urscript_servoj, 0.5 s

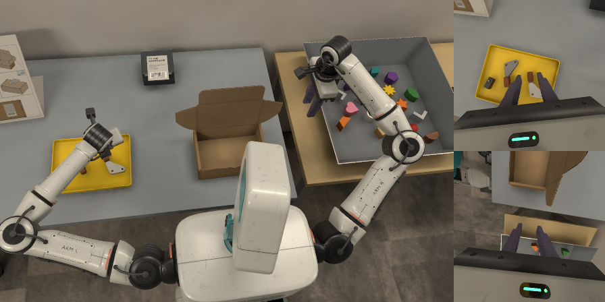R joints 131 42 -106 78 -63 109 -55, 473 -286 247, 0 0 -100, 100 1 0, 40. L joints 120 72 -109 116 -99 85 65, 478 381 85, 36 15 -92, 38 -93 0, 43. Torso joints 200. Base. Camera -153 149 1250, 44 -14 -89, -15 -99 8
servoj([2.2941, 0.7390, -1.8455, 1.3631, -1.1016, 1.9006, -0.9525]) # right
rq_move(175) # right
servoj([2.0931, 1.2592, -1.9079, 2.0218, -1.7244, 1.4777, 1.1327]) # left
rq_move(169) # left
set_torso([0.200])
set_base([0.000, 0.000, 0.0000])

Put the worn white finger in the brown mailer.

servoj([2.2933, 0.7393, -1.8449, 1.3639, -1.1021, 1.9000, -0.9509]) # right
servoj([1.9603, 1.2748, -1.9563, 2.0546, -1.8486, 1.3444, 1.1777]) # left
set_base([0.000, 0.000, -0.0003])
